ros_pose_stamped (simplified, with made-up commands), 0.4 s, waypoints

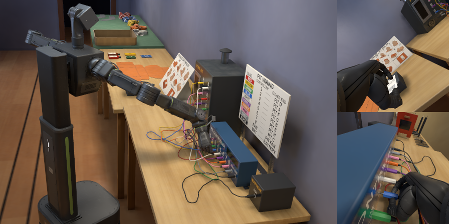R 368 -735 36, 42 -19 -89, -66 -73 -15, 1, tips 11 29 90, 16 47 92, 6 38 53, -9 37 47, -18 35 43. L 400 299 161, 30 -17 -94, -81 47 -34, 13, tips 14 -21 90, 14 -58 91, 5 -36 62, -8 -34 56, -18 -33 50. Base. Camera -935 -1723 994, 64 65 -42, 73 -68 5
right_pose: {position: {x: 0.3680, y: -0.7353, z: 0.0363}, orientation: {x: 0.900, y: -0.366, z: 0.235, w: 0.010}}
right_gripper: {position: 0.0013}
right_thumb: {thumb_x: 0.0115, thumb_y: 0.0285, thumb_z: 0.0898}
right_index: {index_x: 0.0159, index_y: 0.0469, index_z: 0.0921}
right_middle: {middle_x: 0.0055, middle_y: 0.0378, middle_z: 0.0529}
right_ring: {ring_x: -0.0089, ring_y: 0.0365, ring_z: 0.0468}
right_little: {little_x: -0.0184, little_y: 0.0351, little_z: 0.0428}
left_pose: {position: {x: 0.4003, y: 0.2992, z: 0.1608}, orientation: {x: -0.491, y: 0.853, z: -0.152, w: 0.087}}
left_gripper: {position: 0.0134}
left_thumb: {thumb_x: 0.0142, thumb_y: -0.0210, thumb_z: 0.0904}
left_index: {index_x: 0.0143, index_y: -0.0578, index_z: 0.0913}
left_middle: {middle_x: 0.0050, middle_y: -0.0362, middle_z: 0.0623}
left_ring: {ring_x: -0.0082, ring_y: -0.0337, ring_z: 0.0556}
left_little: {little_x: -0.0180, little_y: -0.0328, little_z: 0.0501}
base: {forward: 0.0000, left: 0.0000, turn_left: 0.000}

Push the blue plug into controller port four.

right_pose: {position: {x: 0.3730, y: -0.7369, z: 0.0352}, orientation: {x: 0.890, y: -0.379, z: 0.245, w: -0.055}}
right_gripper: {position: 0.0002}
right_thumb: {thumb_x: 0.0163, thumb_y: 0.0460, thumb_z: 0.0802}
right_index: {index_x: 0.0189, index_y: 0.0299, index_z: 0.0803}
right_middle: {middle_x: 0.0055, middle_y: 0.0378, middle_z: 0.0530}
right_ring: {ring_x: -0.0091, ring_y: 0.0367, ring_z: 0.0464}
right_little: {little_x: -0.0179, little_y: 0.0351, little_z: 0.0431}
left_pose: {position: {x: 0.4005, y: 0.2995, z: 0.1607}, orientation: {x: -0.491, y: 0.853, z: -0.152, w: 0.087}}
left_gripper: {position: 0.0129}
left_index: {index_x: 0.0137, index_y: -0.0574, index_z: 0.0911}
left_middle: {middle_x: 0.0050, middle_y: -0.0362, middle_z: 0.0624}
left_ring: {ring_x: -0.0082, ring_y: -0.0340, ring_z: 0.0550}
left_little: {little_x: -0.0183, little_y: -0.0332, little_z: 0.0493}
base: {forward: 0.0000, left: 0.0001, turn_left: 0.000}
